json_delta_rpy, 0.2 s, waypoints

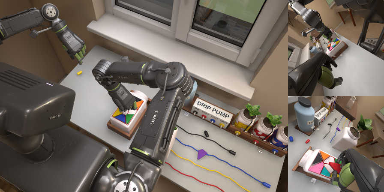R 376 12 158, 7 20 -98, -17 -96 -21, 13, tips 17 26 106, 17 65 108, 6 44 69, -10 41 61, -22 40 55. L 444 302 224, 0 0 -100, 21 98 0, 22, tips 15 -21 124, 15 -73 126, 6 -44 74, -9 -40 66, -21 -39 59. Base. Camera -13 -288 1032, 45 24 -86, 46 -89 0

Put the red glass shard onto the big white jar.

{"right": {"position": {"x": -0.6, "y": 0.9, "z": -23.3}, "rotation": {"roll": 0.2, "pitch": -0.2, "yaw": 0.1}, "grip": 0.11, "thumb": {"thumb_x": -0.3, "thumb_y": 0.7, "thumb_z": -0.5}, "index": {"index_x": 0.0, "index_y": -2.6, "index_z": -1.0}, "middle": {"middle_x": 0.0, "middle_y": 0.0, "middle_z": 0.4}, "ring": {"ring_x": 0.3, "ring_y": -0.1, "ring_z": 0.1}, "little": {"little_x": 0.5, "little_y": -0.6, "little_z": 0.3}}, "left": {"position": {"x": 0.0, "y": 0.1, "z": -0.1}, "rotation": {"roll": 0.1, "pitch": 0.0, "yaw": 0.0}, "thumb": {"thumb_x": -0.1, "thumb_y": -0.1, "thumb_z": 0.0}, "index": {"index_x": -0.2, "index_y": 0.1, "index_z": 0.0}, "middle": {"middle_x": -0.1, "middle_y": -0.1, "middle_z": 0.2}, "ring": {"ring_x": 0.0, "ring_y": 0.0, "ring_z": 0.2}, "little": {"little_x": 0.1, "little_y": 0.0, "little_z": 0.0}}, "base": {"forward": 0.1, "left": 0.0, "turn_left": 0.0}}
